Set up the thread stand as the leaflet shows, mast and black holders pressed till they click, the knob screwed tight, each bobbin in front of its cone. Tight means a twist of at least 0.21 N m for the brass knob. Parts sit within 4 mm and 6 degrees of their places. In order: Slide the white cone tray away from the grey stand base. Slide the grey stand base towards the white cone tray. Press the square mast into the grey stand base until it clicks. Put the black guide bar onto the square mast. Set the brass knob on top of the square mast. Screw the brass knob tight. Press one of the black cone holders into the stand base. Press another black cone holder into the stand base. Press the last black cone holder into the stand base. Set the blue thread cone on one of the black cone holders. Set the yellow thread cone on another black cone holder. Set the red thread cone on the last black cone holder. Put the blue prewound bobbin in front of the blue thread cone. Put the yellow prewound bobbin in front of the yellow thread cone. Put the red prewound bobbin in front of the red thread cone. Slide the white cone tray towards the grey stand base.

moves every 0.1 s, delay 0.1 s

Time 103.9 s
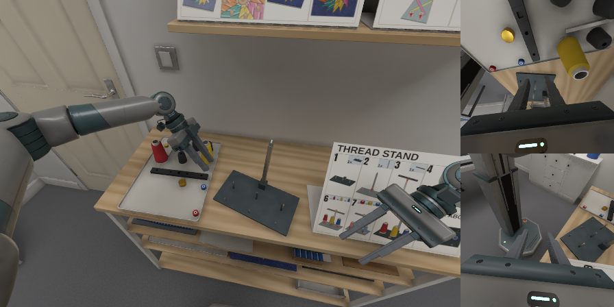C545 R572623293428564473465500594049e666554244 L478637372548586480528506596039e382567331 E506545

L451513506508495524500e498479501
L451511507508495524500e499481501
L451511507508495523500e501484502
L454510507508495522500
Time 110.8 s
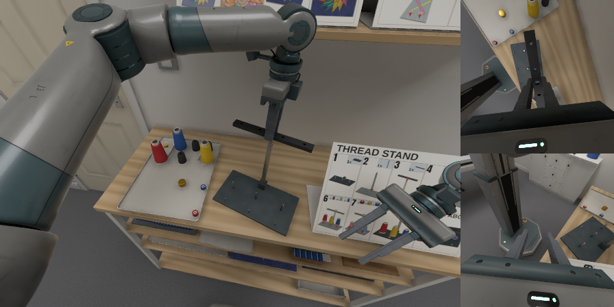C545 R571623292428564473465500594049e665554244 L529591360499600500549501587023e446526346 E506545

L499514500
L499515499
L499513499
L499511498e501505501
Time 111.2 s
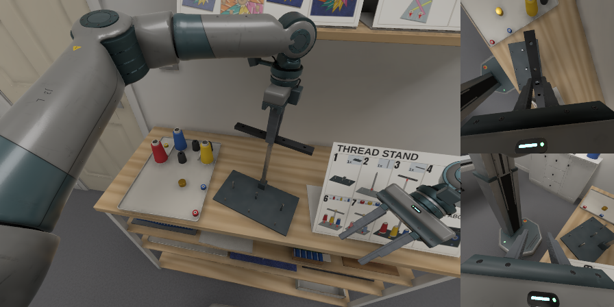C545 R571623293428564473465500594049e665554244 L531595361499600500549500587023e447528346 E506545

hold
hold
hold
hold
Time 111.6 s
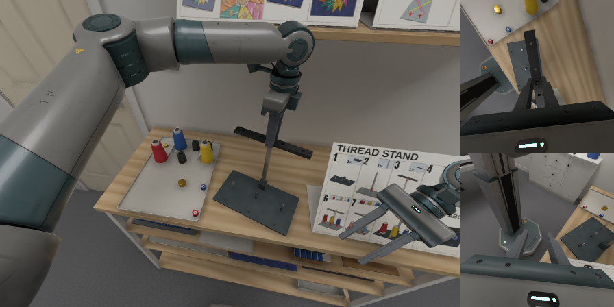C545 R571623292428564473465500594049e665554244 L531598361499600500549500587023e447529347 E506545

hold
L499502499
L499505499
L499506499
L498505499
hold
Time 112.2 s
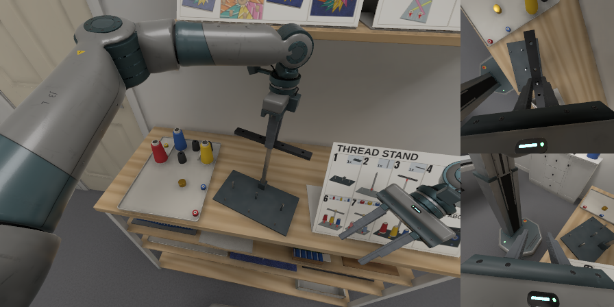C545 R571623293428564473465500594049e665554244 L531599361499600500549500587023e447530347 E506545

L498501499500500499517
hold
hold
hold
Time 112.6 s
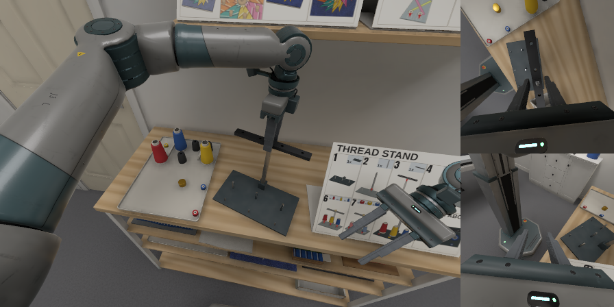C545 R571623293428564473465500594049e665554244 L531600361500600500549500587040e446531347 E506545

hold
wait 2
L499484499
L496471498
L482465490
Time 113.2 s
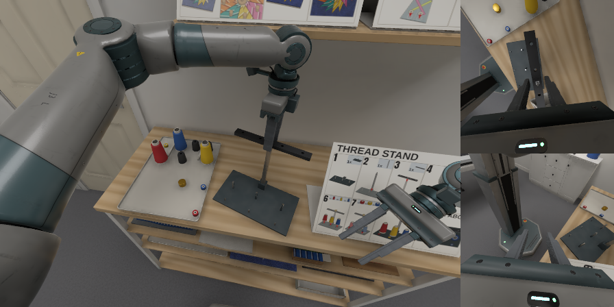C545 R571623292428564473465500594049e665554244 L531600361500600500549500587040e446531347 E506545

L465470480
L449483473e451487496
L439496472
L435512478
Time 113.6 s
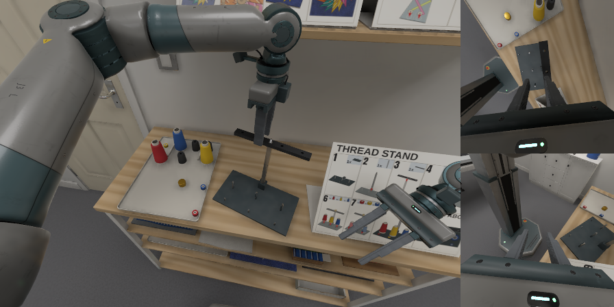C545 R571623293428564473465500594049e665554244 L520590355500600501549499587040e437525346 E506545

L435525486
L438536495
L440542501
L443545506
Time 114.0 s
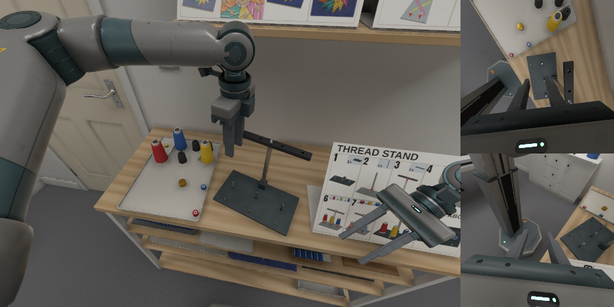C545 R572623293428564473465500594049e666554244 L500598352500600501549499587040e417528344 E506545

L445547509500500501503
L447549512e455529488
L449550513500500500500
L450551514
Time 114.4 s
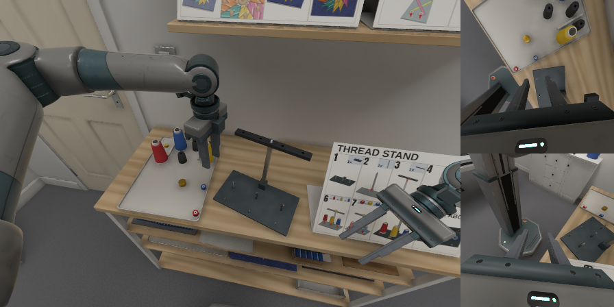C545 R572623293428564473465500594049e666554244 L483613355500600500549500587043e401538341 E506545

L450551515
L450551515
L451550515
L454545514e473522484
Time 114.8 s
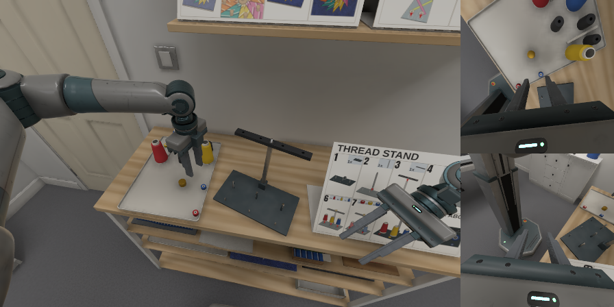C545 R572623293428564473465500594049e666554243 L468630360500600500549500587043e388548336 E506545

L460540512
L469530509
L479521506
L488513503
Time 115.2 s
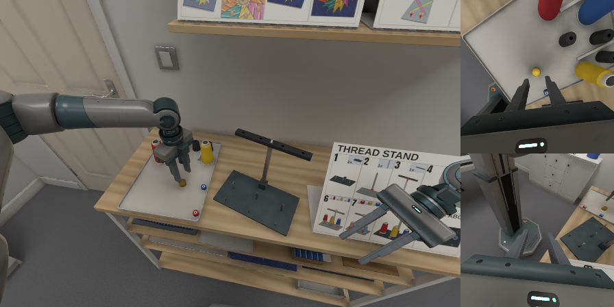C545 R572623293428564473465500594049e666554244 L456643364500600500549500587043e380555331 E506545

L495509501
L498507500
L499505499
L499503499
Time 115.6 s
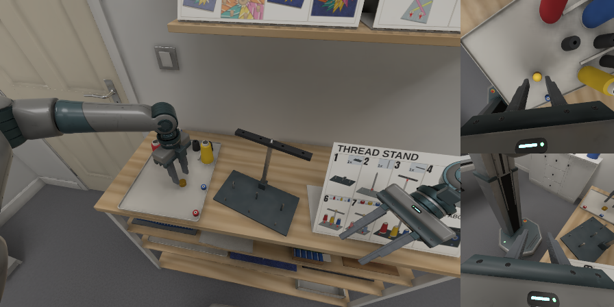C545 R572623293428564473465500594049e666554244 L454646365500600500549500587043e379557330 E506545

hold
hold
hold
L499511499
L499523500
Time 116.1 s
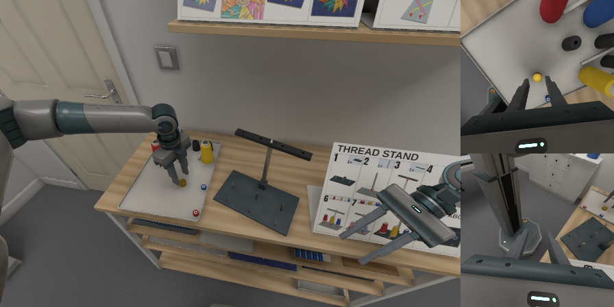C545 R572623293428564473465500594049e666554244 L453647365500600500549500587043e379557330 E506545

L498528500
L499524500
L499514499
hold
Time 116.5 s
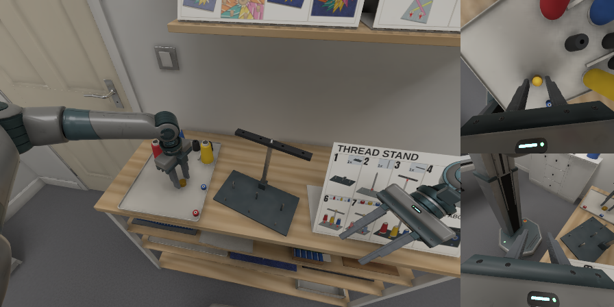C545 R572623293428564473465500594049e666554244 L453654365500600500549500587043e380562330 E506545

hold
L499500499500500500460
L499500499500500500460
L499500499500500500460
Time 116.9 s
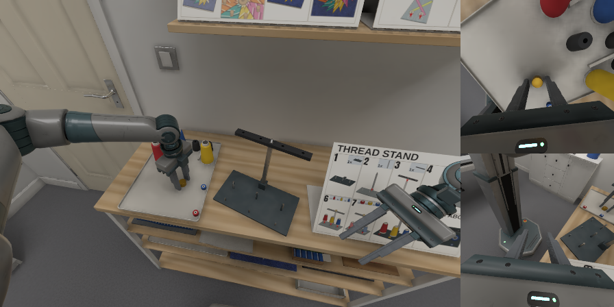C545 R572623293428564473465500594049e666554244 L453656365500600500549500587041e380563330 E506545

hold
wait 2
L501484499
L506469497e502482503
L518452494
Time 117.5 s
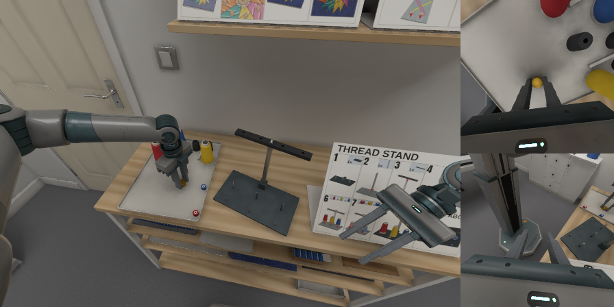C545 R572623293428564473465500594049e666554244 L453655365500600500549500587029e380562330 E506545

L530445488
L542444484
L549447482
L554451480e540473522
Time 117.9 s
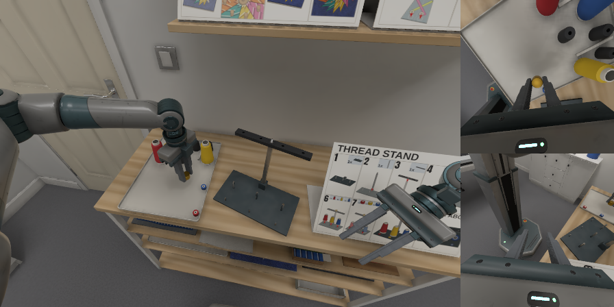C545 R572623293428564473465500593049e666554244 L461639363500600501549499587029e383554333 E506545

L556452480
L557453480
L557453482
L557453485
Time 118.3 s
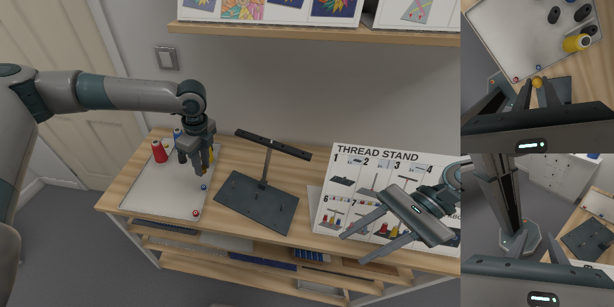C545 R572623293428564473465500593049e666554244 L479624356500600500549500587029e396546340 E506545

L558454489
L559454494e558471512
L560455500
L560456508
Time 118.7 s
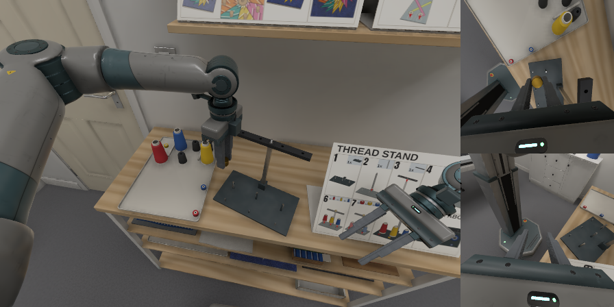C545 R572623293428564473465500593049e666554244 L498610353500600500549500587029e414537345 E506545

L558458515
L552463521
L545469524
L533477521
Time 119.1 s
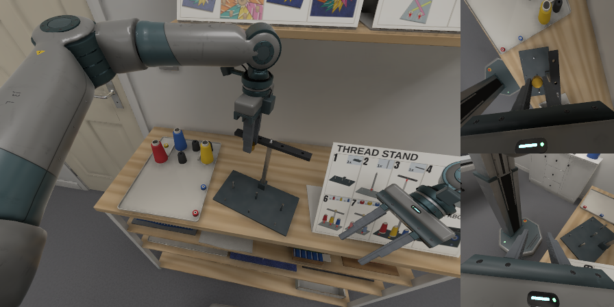C545 R572623293428564473465500593049e665554244 L517596357499600500549501587029e432529346 E506545

L522484515
L512490509
hold
hold
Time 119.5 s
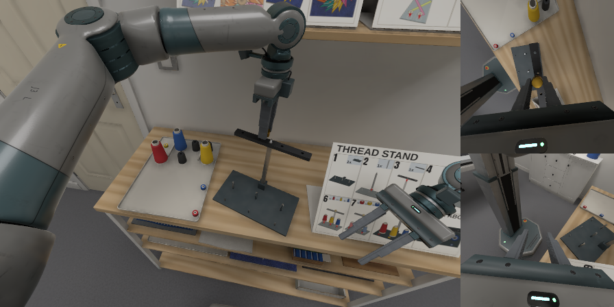C545 R571623292428564473465500593049e665554244 L526590363500600500549500587029e442527346 E506545

hold
hold
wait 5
L504500495
L510501492
